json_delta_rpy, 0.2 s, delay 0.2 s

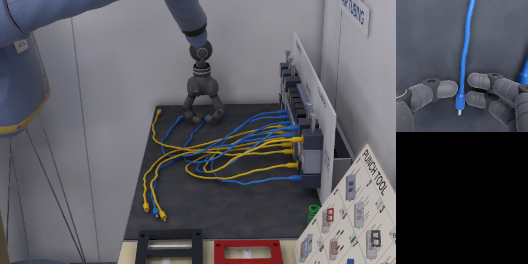R 692 167 2, 2 4 -100, -96 28 0, 12, tips 0 -18 158, 15 17 159, -15 16 160. Base. Camera 774 -1792 821, -5 91 -40, 100 4 -3

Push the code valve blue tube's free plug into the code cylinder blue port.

{"arm": {"position": {"x": -0.3, "y": -0.3, "z": 1.4}, "grip": 0.01, "thumb": {"thumb_x": 0.0, "thumb_y": 1.5, "thumb_z": 0.1}, "index": {"index_x": 0.0, "index_y": -2.4, "index_z": 0.2}, "middle": {"middle_x": 0.0, "middle_y": -2.7, "middle_z": 0.1}}}
